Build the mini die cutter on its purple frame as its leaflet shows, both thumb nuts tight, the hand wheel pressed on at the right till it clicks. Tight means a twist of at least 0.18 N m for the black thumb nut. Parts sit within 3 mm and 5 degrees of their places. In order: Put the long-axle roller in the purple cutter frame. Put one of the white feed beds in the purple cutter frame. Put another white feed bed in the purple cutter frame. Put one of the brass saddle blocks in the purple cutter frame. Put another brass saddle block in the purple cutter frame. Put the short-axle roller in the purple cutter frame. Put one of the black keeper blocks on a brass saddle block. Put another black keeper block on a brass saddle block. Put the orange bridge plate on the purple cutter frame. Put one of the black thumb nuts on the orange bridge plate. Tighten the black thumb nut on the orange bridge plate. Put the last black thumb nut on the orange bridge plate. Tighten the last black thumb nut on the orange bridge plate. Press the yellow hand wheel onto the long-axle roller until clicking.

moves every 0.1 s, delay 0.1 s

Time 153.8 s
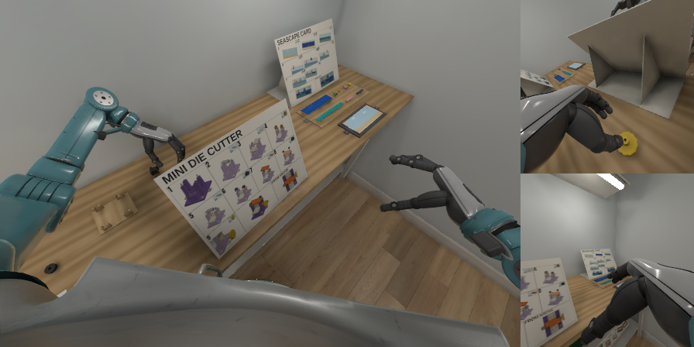C555 R570589306443565549537467587096t515488623i521606624m504606625e594594194 L424619349510594467404500473045t515483624i524423626m506423625e393578291

L459507514514496505500
L459507514514496505500
L461508514514497505500
L468513511512497505500
L476517508509498504500
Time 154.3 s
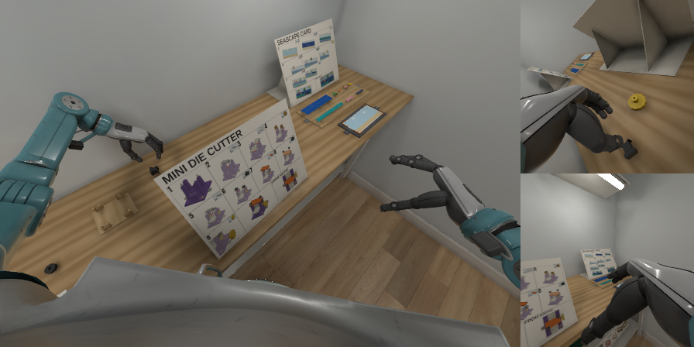C555 R570589306443565549537467587096t515488623i521606624m504606625e594594194 L400624359503600494406501466045t515483624i524423626m506423625e387575288

L487516504
L497513501501499501500
L501508500
hold
L500501499
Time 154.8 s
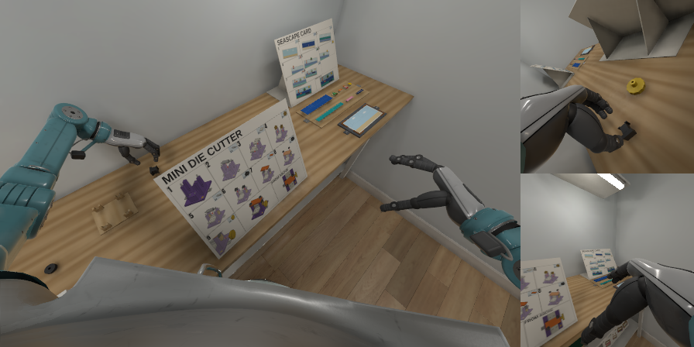C555 R570589306443565549537467587096t515488623i521606624m504606625e594594194 L395631360500600500407500464045t515483624i524423626m506423625e387576287

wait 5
L499500500
hold
hold
hold
L500508499
L501516498501499500500
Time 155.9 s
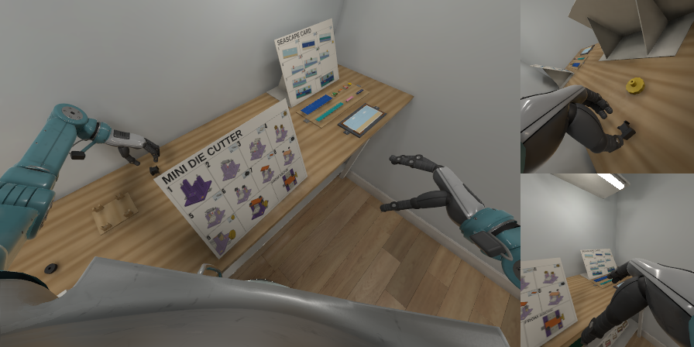C555 R570589306443565549537467587096t515488623i521606624m504606625e594594194 L395631360500600500407500465045t515483624i524423626m506423625e387576287

L501524498
L501527499
L501521500
L500512501
L500505500
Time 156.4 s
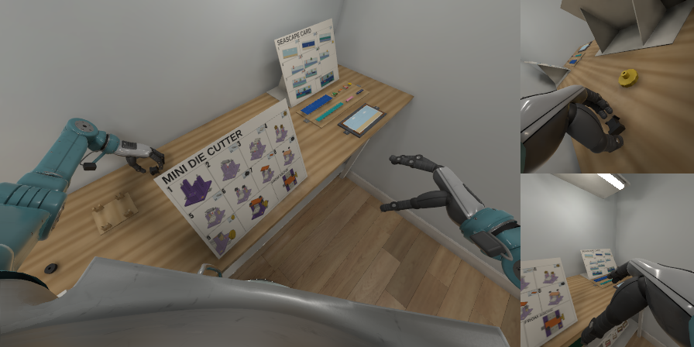C555 R570589306443565549537467587096t515488623i521606624m504606625e594594194 L395641359500600500407500464045t515483624i524423626m506423625e391579288

L500501500500499501500
L500500500
L500500500500500500500
hold
hold
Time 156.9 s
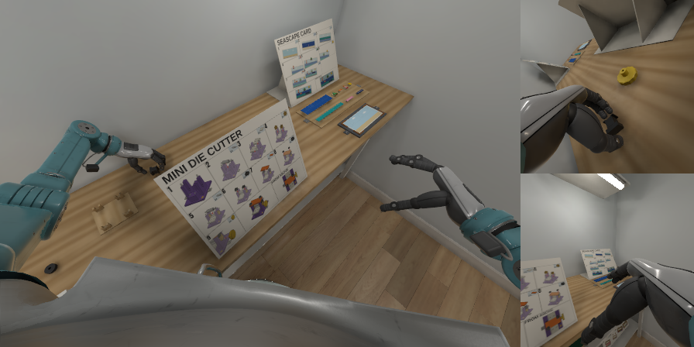C555 R570589306443565549537467587096t515488623i521606624m504606625e594594194 L395643359500600500407500463045t515483624i524423626m506423625e391580288

Lt500497500i500503500m500503500
Lt500494500i500505500m500505500
Li500505500m500505500
Lt500496500i500505500m500505500
Lt500496500i500505500m500505500
Li500505500m500505500
